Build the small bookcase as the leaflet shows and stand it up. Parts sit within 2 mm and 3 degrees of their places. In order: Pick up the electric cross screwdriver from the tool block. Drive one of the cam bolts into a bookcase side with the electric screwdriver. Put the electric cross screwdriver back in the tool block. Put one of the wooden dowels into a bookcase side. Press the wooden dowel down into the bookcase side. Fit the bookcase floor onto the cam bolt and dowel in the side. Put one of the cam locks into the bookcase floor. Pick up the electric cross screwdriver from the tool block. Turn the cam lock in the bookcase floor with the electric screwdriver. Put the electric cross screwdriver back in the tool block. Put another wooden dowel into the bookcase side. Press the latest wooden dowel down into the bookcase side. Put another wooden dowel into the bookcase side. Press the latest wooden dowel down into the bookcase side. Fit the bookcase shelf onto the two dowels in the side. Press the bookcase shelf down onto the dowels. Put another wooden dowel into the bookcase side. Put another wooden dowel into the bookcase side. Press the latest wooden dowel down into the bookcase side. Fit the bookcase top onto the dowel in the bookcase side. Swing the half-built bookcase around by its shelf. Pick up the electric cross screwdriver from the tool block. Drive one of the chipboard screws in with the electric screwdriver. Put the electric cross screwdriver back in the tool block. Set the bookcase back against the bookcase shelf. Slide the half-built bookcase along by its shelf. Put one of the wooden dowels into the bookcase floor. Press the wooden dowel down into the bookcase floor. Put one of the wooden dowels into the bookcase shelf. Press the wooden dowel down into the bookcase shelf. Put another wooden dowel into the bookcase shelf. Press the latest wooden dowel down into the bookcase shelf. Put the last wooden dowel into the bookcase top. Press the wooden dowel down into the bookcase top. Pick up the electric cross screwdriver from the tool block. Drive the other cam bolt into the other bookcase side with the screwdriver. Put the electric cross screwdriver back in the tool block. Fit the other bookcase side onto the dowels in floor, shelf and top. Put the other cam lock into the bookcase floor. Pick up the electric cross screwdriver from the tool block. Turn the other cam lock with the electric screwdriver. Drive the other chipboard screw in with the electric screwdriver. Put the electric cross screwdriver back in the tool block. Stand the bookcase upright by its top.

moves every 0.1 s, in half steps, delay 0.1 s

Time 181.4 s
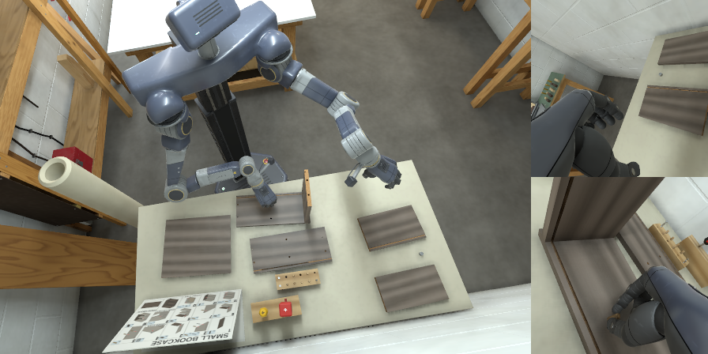C566 R486800350500600500560500420002t515535625i516559626m507544568r490541560l478541555e393751351 L584725341508598516411500546062t515492624i521415626m504415625r488414621l473412609e561714413

Rt500497500m500499504l501498503
Rm500499505
Rr500500502l501499503
Rm500500502r500500502l500500502
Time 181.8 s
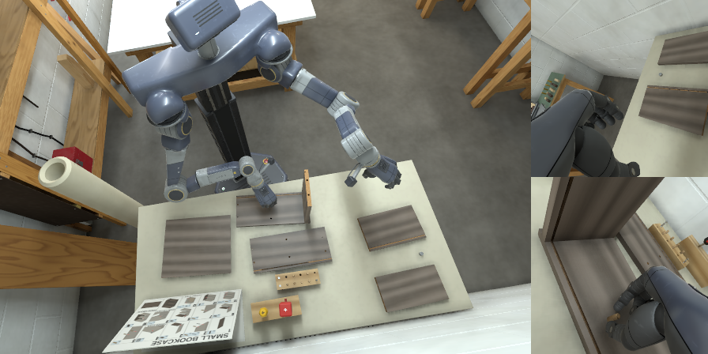C566 R486799350500600500560500420007t515531625i516563626m507543572r490541562l479539558e393751351 L584725341508598516411500546062t515492624i521415626m504415625r488414621l473412609e561714413

Ri500499500m500500502r500500502
R498496500r500500502
R498488500
R498482500r500499501
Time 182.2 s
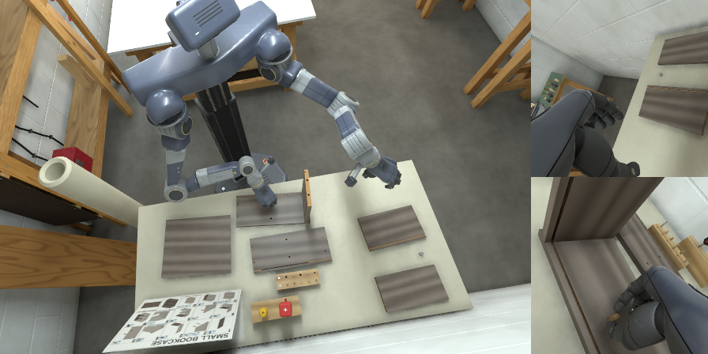C566 R486798350500600500560500420007t515531625i516562626m507543574r490541565l479539559e393751351 L584725341508598516411500546062t515492624i521415626m504415625r488414621l473412609e561714413

R498482500r500499501
R498482498
R501488496
R507496491
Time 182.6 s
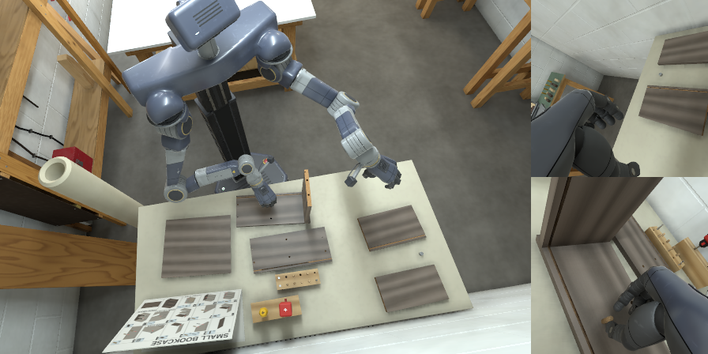C566 R486795350500600500560500420007t515531625i516562626m507543574r490540566l479539559e393751351 L584725341508598516411500546062t515492624i521415626m504415625r488414621l473412609e561714413

R510500487
R509500489
R505498493
hold
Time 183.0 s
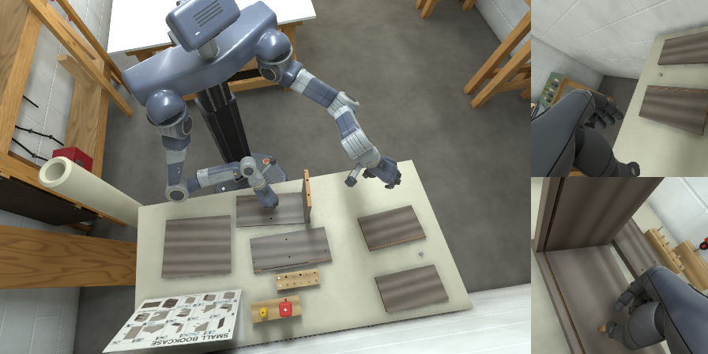C566 R488795347500600500560500420007t515531625i516562626m507543574r490540566l479539559e395751351 L584725341508598516411500546062t515492624i521415626m504415625r488414621l473412609e561714413

hold
hold
R498502502
R499506504
R498508502
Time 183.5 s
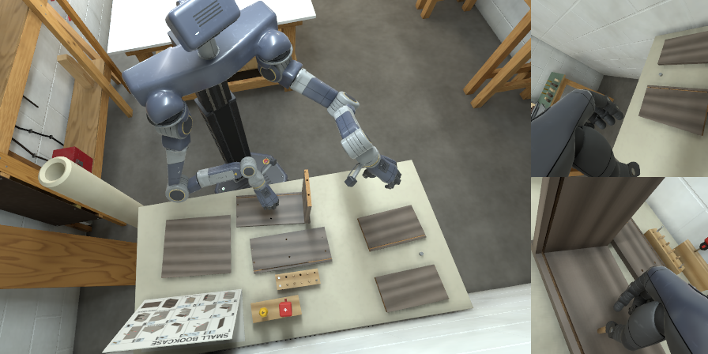C566 R488796347500600500560500420007t515531625i516562626m507543574r490540566l479539559e395751352 L584725341508598516411500546062t515492624i521415626m504415625r488414621l473412609e561714413

R498506500
R498506500
R498510500
R498516500
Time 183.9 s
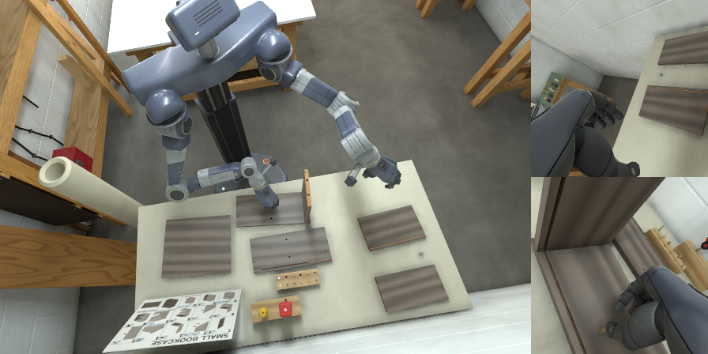C566 R488797347500600500560500420007t515531624i516562626m507543574r490540566l479539559e395751352 L584725342509598516411500546062t515492624i521415626m504415625r488414621l473412609e561714413

R498520500
R498524500500500500500
R498528500
R498526498
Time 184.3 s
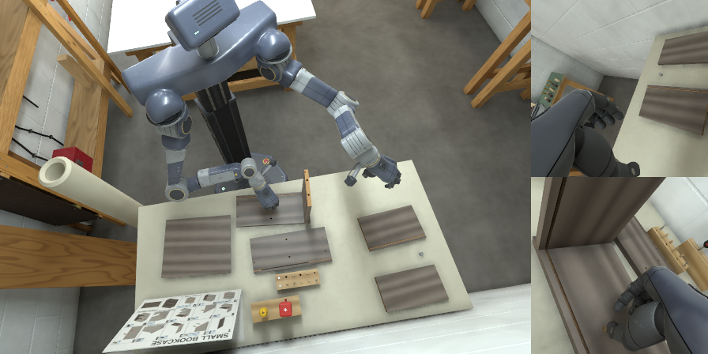C566 R488798348501600500560500420006t514532624i516562626m507543574r490540566l479539559e395751352 L584725342509598516411500546062t515492624i521415626m504415625r488414621l473412609e561714413

hold
hold
R497508496
R496492497t503499501
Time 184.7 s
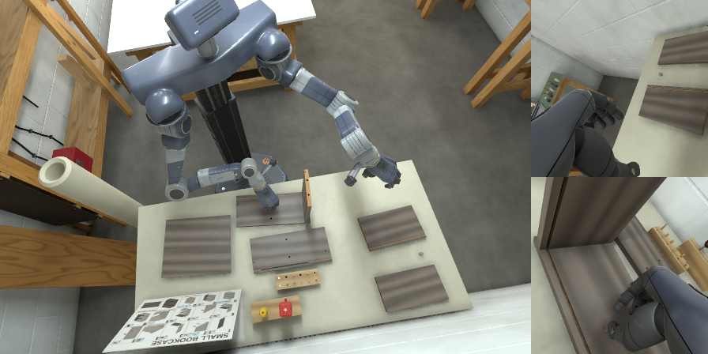C566 R488798348500600501560501420006t515532624i516562626m507543574r490540566l479539559e395751352 L584725342509598516411500546062t515492624i521415626m504415625r488414621l473412609e560714413

R498476498t502498501
R500466498
R511474478t499500500
R526490452
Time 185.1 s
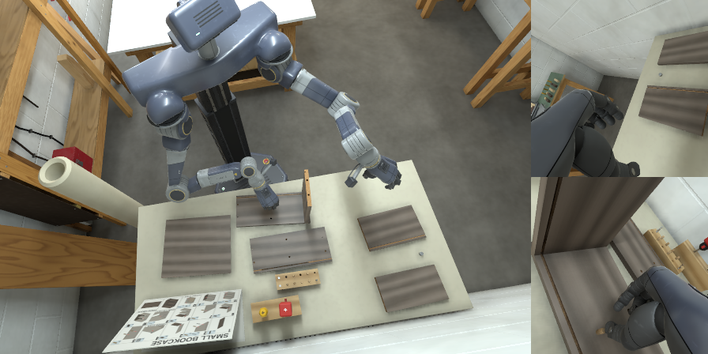C566 R489793345500600500560500420007t516530625i516562626m507543574r490540566l479539559e396752351 L584725341509598516411500546062t515492624i521415626m504415625r488414621l473412609e561714413

R539498428e531490474
R543500414e535480459
R530498405500498498500e522476457
R513498401e509474460
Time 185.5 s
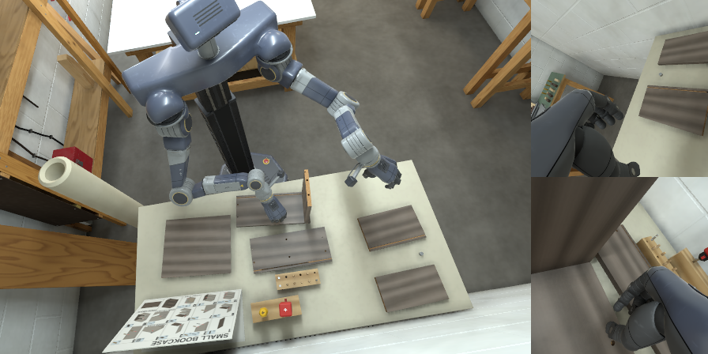C566 R497793327500600501561501421007t515531625i516562626m507543574r490540566l479539559e402748344 L585725341508598516411500546062t515492624i521415626m504415625r488414621l473412609e561714413

R505498398e505472461
R505498398e511468460
R513498399
R521498400498498500500
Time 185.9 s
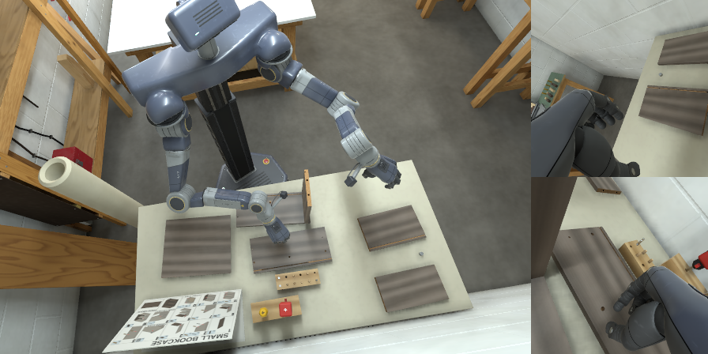C566 R499793304500600501561500421007t515531625i516562626m507543574r490540566l479539559e404741336 L584725341509598516411500546062t515492624i521415626m504415625r488414621l473412609e561714413

R525498402
R525498402e543458462
R525498402500500498500e548456465
R524498406e555460472
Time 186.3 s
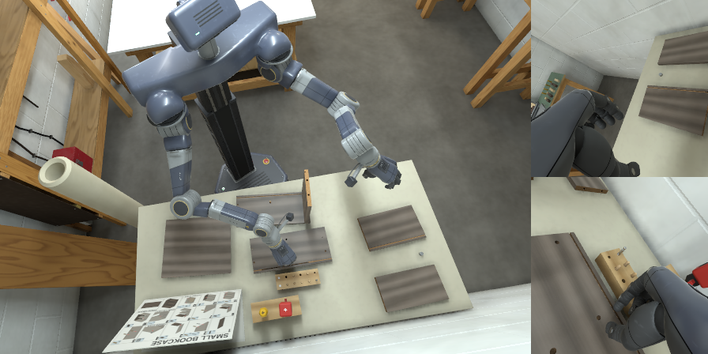C566 R505793282500600501562501422007t515531625i516562626m507543574r490540566l479539559e414733327 L584725341509598516411500546062t515492624i521415626m504415625r488414621l473412609e561714413

R520498421e552466481
R514498442
R506498469
hold
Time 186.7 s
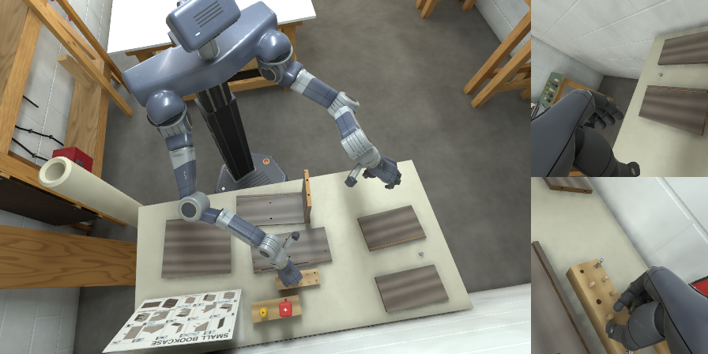C566 R509793269500600501562501421007t515531625i516562626m507543574r490540566l479539559e422727324 L584725341508598516411500546062t515492624i521415626m504415625r488414621l473412609e561714413

hold
hold
hold
R498500502500498500500
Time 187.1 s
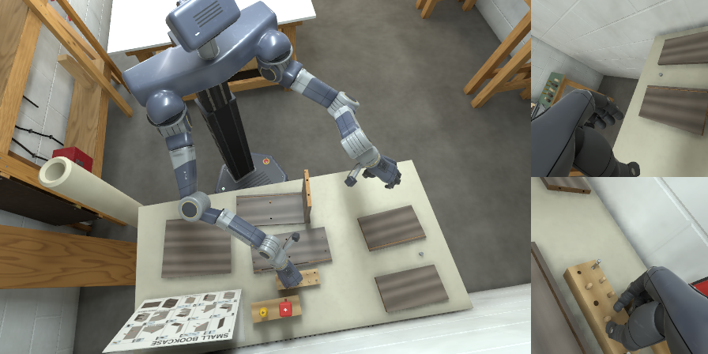C566 R509793269500600500562500421007t515531625i516562626m507543574r490540566l479539559e422727324 L584725341509598516411500546062t515492624i521415626m504415625r488414621l473412609e561714413

R498506500
R498518500
R498524500498500500500
R498522502
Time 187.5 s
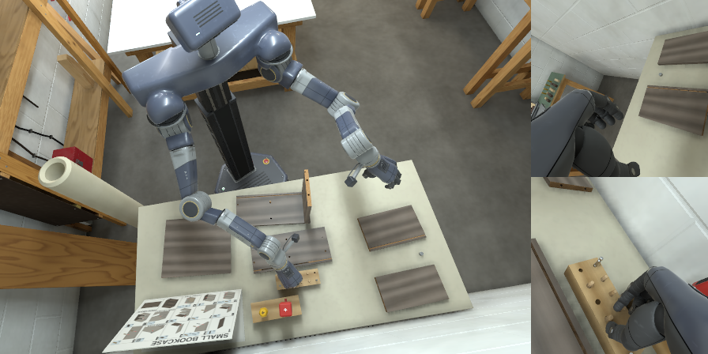C566 R509796268500600500563500422007t515531625i516562626m507543574r490540566l479539559e424728325 L584725341508598516411500546062t515492624i521415626m504415625r488414621l473412609e561714413

R498516502
hold
hold
hold
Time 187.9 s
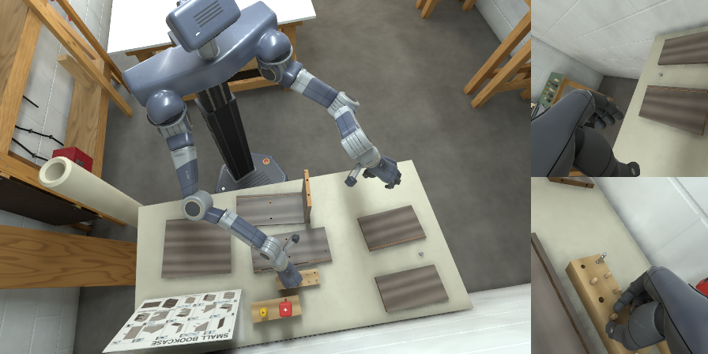C566 R509798268500600500563500422007t515531625i516562626m507543574r490540566l479539559e424729326 L584725342509598516411500546062t515492624i521415626m504415625r488414621l473412609e561714413

hold
Rt500503500i500497500
Rt500506500i501494500
Ri501493500
R497500504t500506500i501492500
